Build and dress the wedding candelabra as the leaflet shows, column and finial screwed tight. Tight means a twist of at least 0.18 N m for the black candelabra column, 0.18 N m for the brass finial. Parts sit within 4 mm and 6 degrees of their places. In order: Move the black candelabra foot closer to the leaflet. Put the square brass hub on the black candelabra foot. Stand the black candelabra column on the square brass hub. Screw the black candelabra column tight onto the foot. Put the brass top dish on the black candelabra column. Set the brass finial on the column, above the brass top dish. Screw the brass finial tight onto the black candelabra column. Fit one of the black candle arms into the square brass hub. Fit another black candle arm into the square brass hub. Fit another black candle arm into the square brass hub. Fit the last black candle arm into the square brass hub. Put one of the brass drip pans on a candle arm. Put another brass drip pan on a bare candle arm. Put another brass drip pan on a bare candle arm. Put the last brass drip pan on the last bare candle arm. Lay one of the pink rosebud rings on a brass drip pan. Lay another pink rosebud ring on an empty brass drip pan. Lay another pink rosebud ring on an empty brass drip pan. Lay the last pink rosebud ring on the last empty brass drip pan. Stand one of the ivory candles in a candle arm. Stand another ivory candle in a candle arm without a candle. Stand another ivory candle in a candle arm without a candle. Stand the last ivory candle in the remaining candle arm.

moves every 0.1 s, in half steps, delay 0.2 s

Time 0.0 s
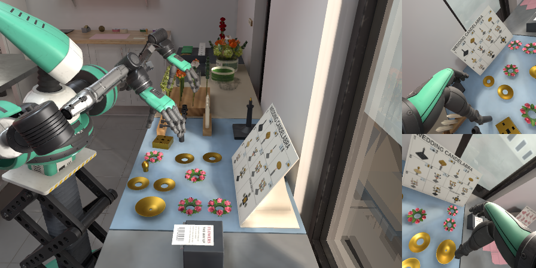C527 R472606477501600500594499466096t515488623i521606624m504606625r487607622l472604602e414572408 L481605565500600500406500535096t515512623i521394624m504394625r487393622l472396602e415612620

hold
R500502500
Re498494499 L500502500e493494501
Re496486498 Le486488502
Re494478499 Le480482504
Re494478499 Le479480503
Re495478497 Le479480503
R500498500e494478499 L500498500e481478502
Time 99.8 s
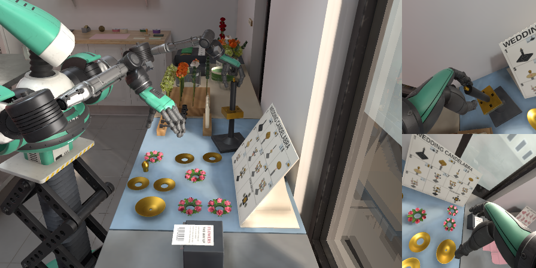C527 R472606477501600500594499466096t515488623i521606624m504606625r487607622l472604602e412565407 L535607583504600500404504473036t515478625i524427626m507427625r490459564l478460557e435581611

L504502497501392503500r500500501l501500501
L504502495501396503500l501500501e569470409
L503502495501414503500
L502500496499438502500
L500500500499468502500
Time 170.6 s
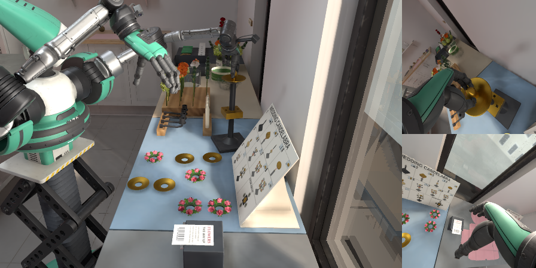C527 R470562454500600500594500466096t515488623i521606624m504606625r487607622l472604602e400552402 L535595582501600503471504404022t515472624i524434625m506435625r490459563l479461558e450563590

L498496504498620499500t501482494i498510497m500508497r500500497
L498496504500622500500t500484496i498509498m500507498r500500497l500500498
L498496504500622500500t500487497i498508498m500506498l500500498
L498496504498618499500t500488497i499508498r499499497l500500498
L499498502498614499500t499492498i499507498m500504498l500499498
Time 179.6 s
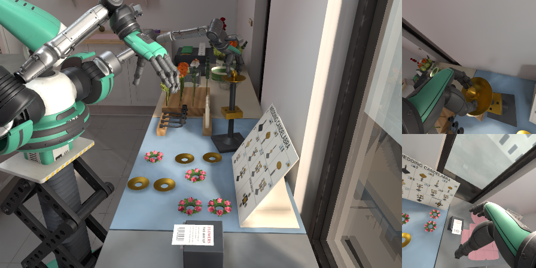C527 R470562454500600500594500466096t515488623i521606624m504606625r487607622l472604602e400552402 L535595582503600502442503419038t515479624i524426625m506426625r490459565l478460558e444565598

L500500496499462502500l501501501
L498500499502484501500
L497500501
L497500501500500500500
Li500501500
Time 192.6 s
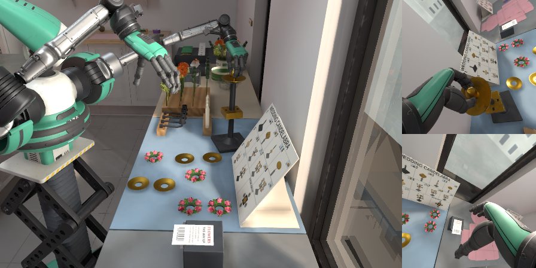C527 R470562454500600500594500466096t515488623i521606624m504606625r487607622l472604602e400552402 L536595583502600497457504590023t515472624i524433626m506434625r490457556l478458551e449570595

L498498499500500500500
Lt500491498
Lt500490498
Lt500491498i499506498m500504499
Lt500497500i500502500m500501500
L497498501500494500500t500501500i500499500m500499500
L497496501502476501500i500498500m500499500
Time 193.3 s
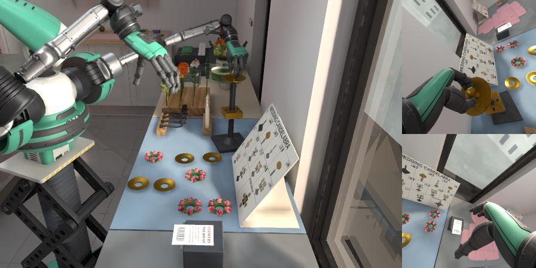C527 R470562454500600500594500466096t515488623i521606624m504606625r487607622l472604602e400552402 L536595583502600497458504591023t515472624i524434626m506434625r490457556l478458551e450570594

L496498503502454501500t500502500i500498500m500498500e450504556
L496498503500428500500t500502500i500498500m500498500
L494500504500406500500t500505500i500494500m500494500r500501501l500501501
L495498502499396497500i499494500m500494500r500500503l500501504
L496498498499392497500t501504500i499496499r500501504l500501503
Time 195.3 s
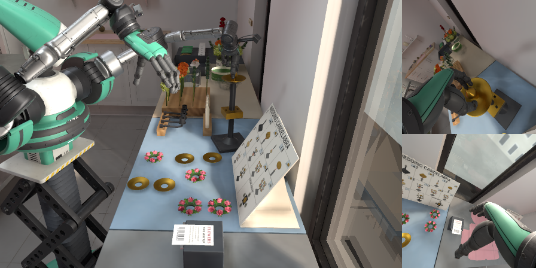C527 R470562454500600500594500466096t515488623i521606624m504606625r487607622l472604602e400552402 L535595582501600504484504401038t515479624i524427626m506427625r490460566l478461560e452562586

L502502501e499494497
hold
hold
hold
Lt500498500i500504500m500503500
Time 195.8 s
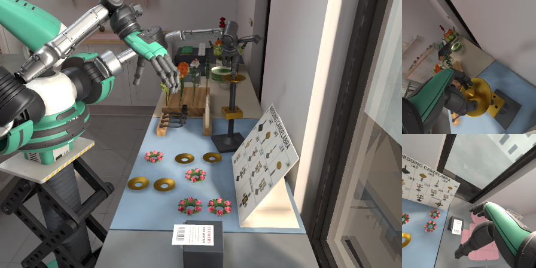C527 R470562454500600500594500466096t515488623i521606624m504606625r487607622l472604602e400552402 L536595582501600504484504401038t515479624i524427626m506427625r490460566l478461560e452561586

L500498500500502500500t500495500i500506500m500505500
L500498500500504500500i500506500m500505500
L498498499500504500500t500496500i500505500m500505500
L498500499500504500500t500496500m500504500
L500500500500504500500t500497499i499503499m500502499
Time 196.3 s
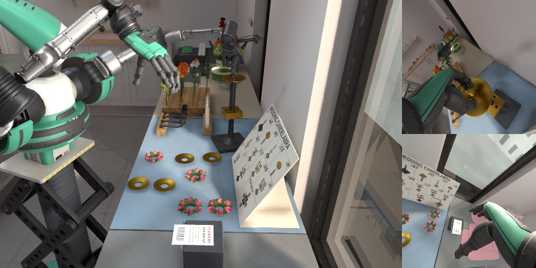C527 R470562454500600500594500466096t515488623i521606624m504606625r487607622l472604602e400552402 L536595582501600504482504402027t515475624i524433626m506432625r490460566l478461560e452561586

L500500500500504500500t500493498i499505498m500503498r500500497l500500498
L500500500500506500500t500492498l501500497
L499498502500524500500t500491498i499505499m500504499r500500497
L499498502500546500500r500500497l501499497
L498498504500576500500r500500497
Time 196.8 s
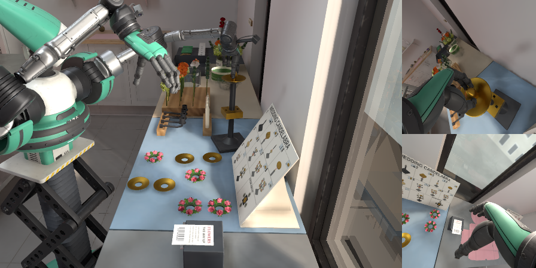C527 R470562454500600500594500466096t515488623i521606624m504606625r487607622l472604602e400552402 L536595582501600504473504404024t515473624i524434625m506434624r490460563l479461557e450562589

L499498506500602500500t501491498i500506499r500500497l500500498e441534585
L499498506498616499500t501489498m500504499r500500497l500500498
L499498506498618499500t500487497l500500498
L500498504500618500500t499486497i499506499m500504499r500499497l500499498
L500498504501618498500t498488497i499506498l500499498
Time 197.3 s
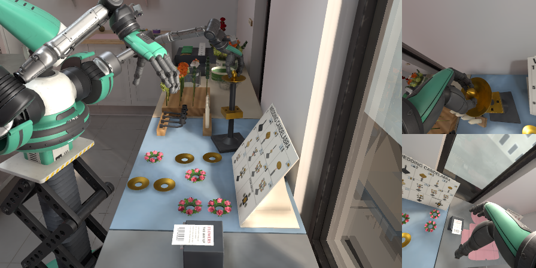C527 R470562454500600500594500466096t515488623i521606624m504606625r487607622l472604602e400552401 L536596582503600502414503449024t517474624i524435625m506435625r490460559l479460554e440568604

L500498504498618499500t498490497m500503499
L500498504498616499500t498493498i499504498m500502499r499499499e509492491
L501498503498614499500t497495499i499504499m500501499r499498499
L499498502498612499500t498493498i499505499m500502499
L498498499498594499500t499490497i499509498m500505498
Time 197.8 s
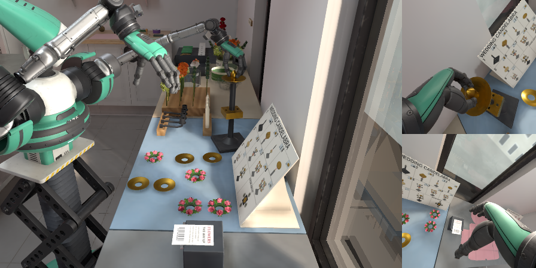C527 R470562454500600500594500466096t515488623i521606624m504606625r487607622l472604602e400552402 L536596583503600499418503557024t516472624i524433625m506434625r490459557l478459552e437573608

L499500497498570499500t500490497m500506498
L498498499497542501500t500489497i499510497m500507498l500499499
L496498498m500506498
Lt500492499i499507499m500504499r500499499
Li499507499
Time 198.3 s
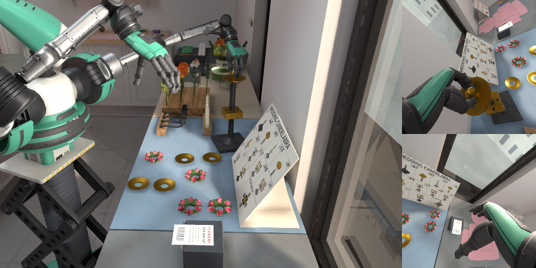C527 R470562454500600500594500466096t515488623i521606624m504606625r487607622l472604602e400552402 L536596583502600497458504591023t515472624i524434625m506435625r490458556l478458551e450570594

Li499506499m500503499
Lt500497499i500503499m500502499
L498500499500496500500t500500499i500500499m500500499r500501501
L497498501500480500500t500501500i500499500m500499500
L495498502502460501500t500501500i500498500m500498500
L495498502502432501500t501502500i500497500m500498500
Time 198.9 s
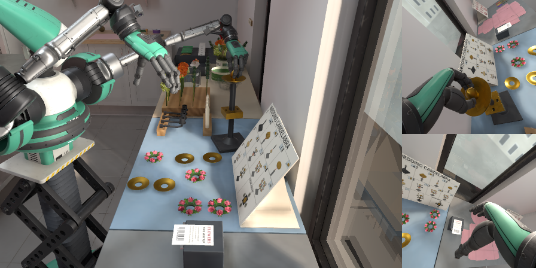C527 R470562454500600500594500466096t515488623i521606624m504606625r487607622l472604602e400552402 L536596583502600497457504590024t514473624i525434626m506434625r490457556l478458551e449570595

L495498502500408500500t501504500i500495500m500495500l500500501e431520569
L496498500499394497500t501504500i499494500m500495500r500501504l500501501
L496498498499390497500t500504500m500495499l501502505
L497498496500386500500i499499500m500498500r500502504l501502506
L500498496500382500500r500501505l500501504
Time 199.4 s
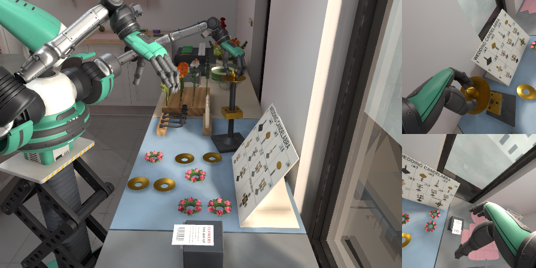C527 R470562454500600500594500466096t515488623i521606624m504606625r487607622l472604602e400552402 L535596583503600499412503548034t515477624i524428626m506428625r490458557l478458551e435574609

L503500495500382500500l500500503e525462472
L503500495500382500500m500501500r500499503
L504498497500380500500r500500502
L504502497502380501500r500500502l500500501
L504502497501396503500e562456410
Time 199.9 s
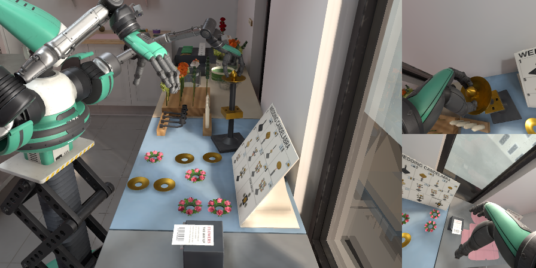C527 R470562454500600500594500466096t515488623i521606624m504606625r487607622l472604602e400552402 L535595582503600501414504450038t515479624i524427626m506426625r490460564l478460558e438570606

L503502495501420503500
L500500496501450503500l501501501
L498500499502478501500
L497498501500494500500
hold
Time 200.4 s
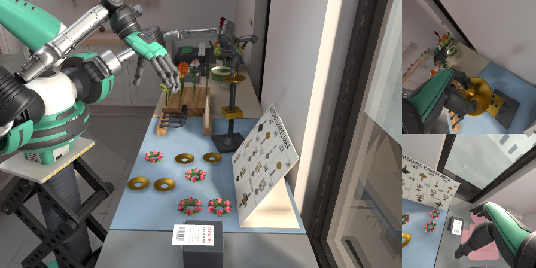C527 R470562454500600500594500466096t515488623i521606624m504606625r487607622l472604602e400552402 L536596582501600504476504403038t515479624i524427626m506427625r490460566l478460559e450561588

hold
L500500500t500496500i500506499m500505500
L500500500500504500500
Li500506500m500505500
L499498502500504500500t500497500i500504500m500505500
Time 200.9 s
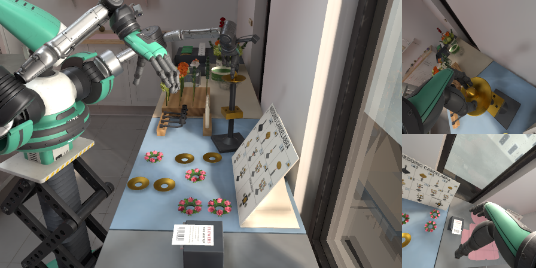C527 R470562454500600500594500466096t515488623i521606624m504606625r487607622l472604602e400552402 L535595582501600504479504402034t515478624i524430625m506429625r490460566l479461559e451561588

L500498500500504500500t500497500i500499500
L500500500500504500500t500497500i500498500m500502500
L498500499500504500500t500499500i500502500
L500498500500508500500t501495499i500505499m500503499r500500498l500500499
L500498500500522500500t501496499r500500497l500500497
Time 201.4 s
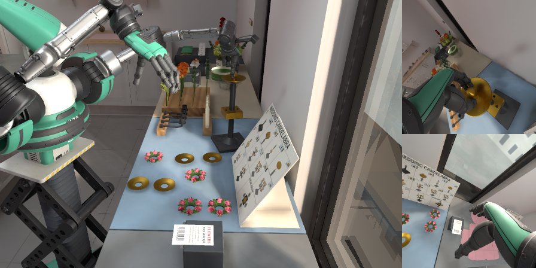C527 R470562454500600500594500466096t515488623i521606624m504606625r487607622l472604602e400552402 L535595582501600503475504403027t515474624i524431625m506434626r490460566l479461559e450562589

L499498502500544500500t501495499l501500497
L498498504500574500500t500494498i499504499r500500497e457522566
L500498504500598500500t499493498m500503498r500500497l501499498
L499500506500610500500t498492498l500500498
L499498506500614500500t498491498i500505499m500503499r500500497l500500498e447550563
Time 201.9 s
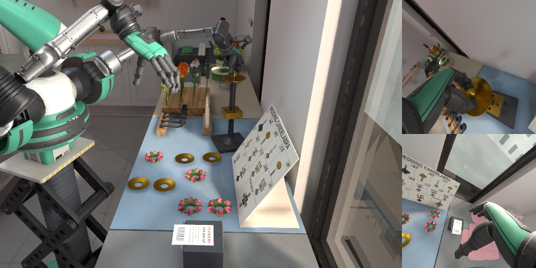C527 R470562454500600500594500466096t515488623i521606624m504606625r487607622l472604602e400552402 L535596582502600503439504421024t517474624i524434625m506435625r490460563l479461556e442566601

L500498504500614500500t497489497m500503499r500500497l500500498
L501498503498614499500i499507498l500499498
L502500501498614499500t498488497i499508498m500503499r500499498l500499498
L501500498498616499500i499510498r500499498l500499498e509494491
L498498495498616499500t500491498m500502500
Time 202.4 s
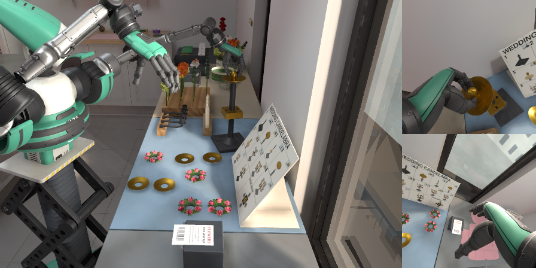C527 R470562454500600500594500466096t515488623i521606624m504606625r487607622l472604602e400552402 L535596583503600501400503499022t516472623i524432625m506437624r490460559l479460553e434575610

L498498495499612497500
L495498491499592497500i499513496m501500500r499499499l500499499
L494498490500566500500t500493498i499510497m501500500
L492498494499536502500t498493499i499509498m501499501r500498499
Lt498492498i499510498m500501500
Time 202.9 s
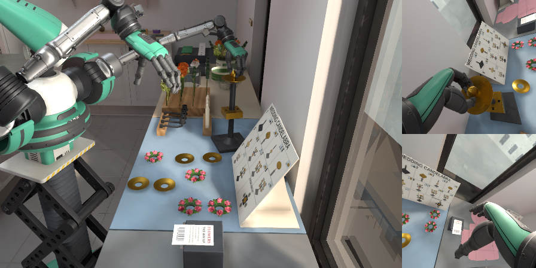C527 R470562454500600500594500466096t515488623i521606624m504606625r487607622l472604602e400552402 L537596584503600497445504583021t515471623i524432626m506438624r490459557l478459551e446571599

Lt499489497i499509498
Lt500490498i499508498
Lt500494499i499505499m500502499
Lt500498500i500502500m500501500
L496500500502494501500t500501500i500499500m500499500
L496500500502478501500t500501500i500499500
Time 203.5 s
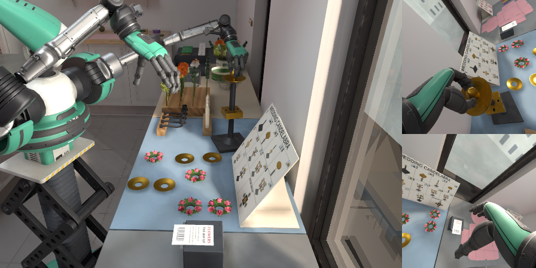C527 R470562454500600500594500466096t515488623i521606624m504606625r487607622l472604602e400552402 L536595583503600496453505588023t514473624i524433626m506436625r490457556l478458551e448570597

L493500501502458501500t500502500i500498500m500498500
L493500501501428503500t500502500i500498500m500498500
L495500502501404503500t500506500i500494500m500493500r500501501l500501501e436518558
L495500502500392500500t501504500m501493499r500503503
L496500498501392498500t501503500m501493499r500502506l500501504
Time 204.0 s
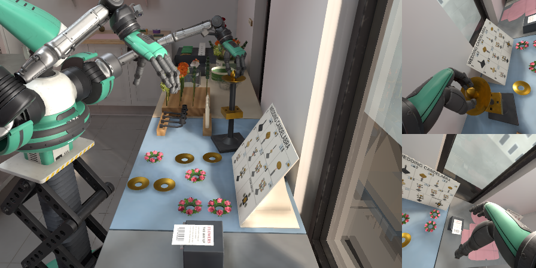C527 R470562454500600500594500466096t515488623i521606624m504606625r487607622l472604602e400552402 L535595583502600498424503565029t514475624i524430626m506432626r490457556l478458551e440573605

L499498497501392498500t501501500i500499500m501498500r500501504l501503505
L502498496500390500500r500500503l501501506
L502500496500390500500t500501500i500501499m500502500r500500502
L502502496500390500500l500499503e541448453
L502500496500390500500r500500502l500500502
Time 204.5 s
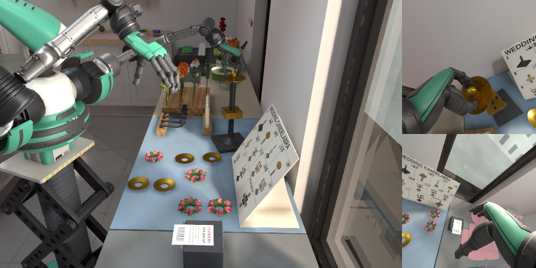C527 R470562454500600500594500466096t515488623i521606624m504606625r487607622l472604602e400552402 L535595583504600500403504474038t515479624i524426626m507426625r491460562l479461557e434574610

L504498497502394501500r500500502
L502500496501414503500
L502500496501438503500r500500502
L501502498501466503500
hold
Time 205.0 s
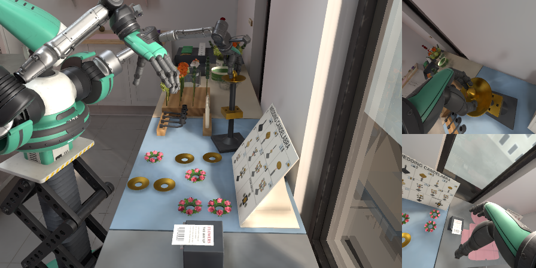C527 R470562454500600500594500466096t515488623i521606624m504606625r487607622l472604602e400552401 L535595582502600503461504408038t515480624i524427625m506427625r491460565l478461559e447562593

hold
hold
Lt500498500i500502500m500502500
L498500499t500492500i500507500m500508500
Lt500489500i500511500m500511500
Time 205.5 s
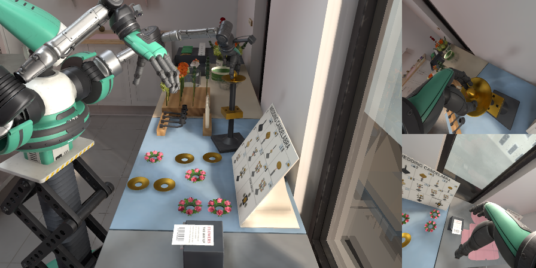C527 R470562454500600500594500466096t515488623i521606624m504606625r487607622l472604602e400552401 L535595582502600504465504406037t515479624i524427625m506427625r491460566l478461559e449562591

Lt500489500i500511500m500511500
Lt501494499i499502500m500502499
Lt502481493i498506497m499507496r500500498l500500498
Lt504469487i497512495m499512493r500500497l501500497
Lt504469486i498515494m499514493
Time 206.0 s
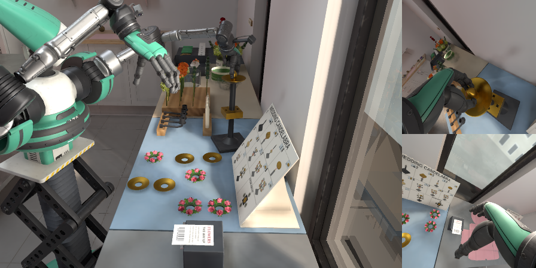C527 R470562454500600500594500466096t515488623i521606624m504606625r487607622l472604602e400552401 L535595582502600504465504406023t515472624i524433625m506434625r491460565l478461559e449562591

Lt504468486i498518494m499517493r500500497l501499497
Lt504469487r500500497
Ll500500498
L500498500500502500500t504468487i497517495m500515494r499500497l500500498
L500498500500510500500e493494505
L500498500500518500500r500499497l500499498
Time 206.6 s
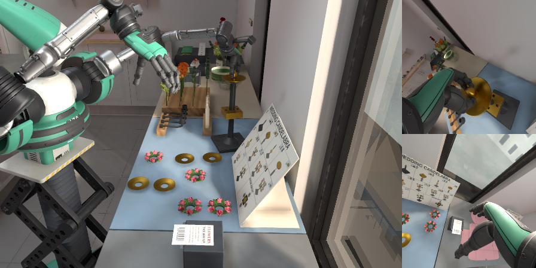C527 R470562454500600500594500466096t515488623i521606624m504606625r487607622l472604602e400552401 L535596582501600504465504406021t515471624i525434625m505435625r491460561l479460555e449562591

L499500502498526499500
L500500500500532500500
L500500500500534500500t501468486r499499499l500499498
L500500500500534500500
L500500500500534500500
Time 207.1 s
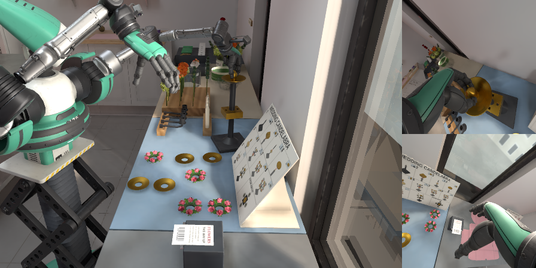C527 R470562454500600500594500466096t515488623i521606624m504606625r487607622l472604602e400552402 L535596582502600503450504414021t518471624i524434625m505436624r491459557l479459552e445563596

L503500499500532500500t497468486m501512494r500498499
L503500499500530500500
L501500498500530500500
L501500498500528500500t495468487i497518494
L503500499500524500500
